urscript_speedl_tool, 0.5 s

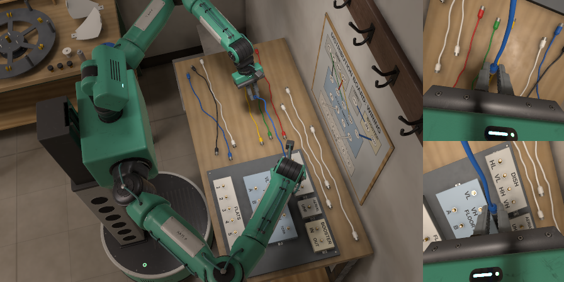R 143 1408 653, 7 93 36, 100 -9 3, 14. L 44 1408 999, 21 93 -29, -91 9 -40, 14. Base. Camera 1542, -7 87 49, 100 9 0

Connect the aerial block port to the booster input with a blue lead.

speedl(in_tool([-0.146, 0.083, -0.044, -0.07, 0.38, 0.22]), a=5) # right
rq_move(255) # right
speedl(in_tool([0.214, 0.006, 0.089, 0.09, 0.39, -0.21]), a=5) # left
rq_move(255) # left
set_base([0.000, 0.000, 0.000])
